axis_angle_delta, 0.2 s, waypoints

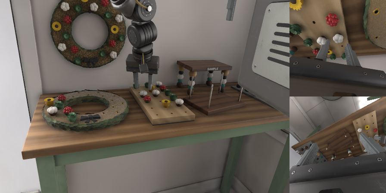R 457 -14 334, 0 0 -100, 0 100 0, 110. L 631 253 74, 33 -9 -94, 26 97 0, 41. Camera -120 323 328, 92 -10 -37, -8 -100 5

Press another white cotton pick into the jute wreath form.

right position: 0.0 0.0 0.0
left position: 0.0 0.0 -1.2
